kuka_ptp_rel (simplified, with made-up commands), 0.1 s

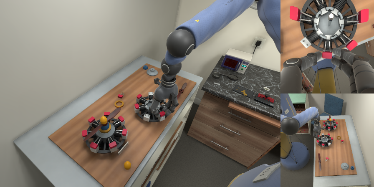R joints 121 38 -119 135 -68 11 -73, 544 -168 101, -1 0 -100, -24 -97 0, 28, tips 0 -27 176, 15 24 178, -15 23 177. Torso joints 637. Base. Camera 249 267 672, 54 -51 -66, -66 -75 4

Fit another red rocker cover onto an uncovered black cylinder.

GRIP(25.3)
SET_thumb({thumb_x 0.0, thumb_y 4.9, thumb_z 0.0})
SET_index({index_x 0.0, index_y -5.7, index_z 0.0})
SET_middle({middle_x 0.0, middle_y -4.1, middle_z 0.1})
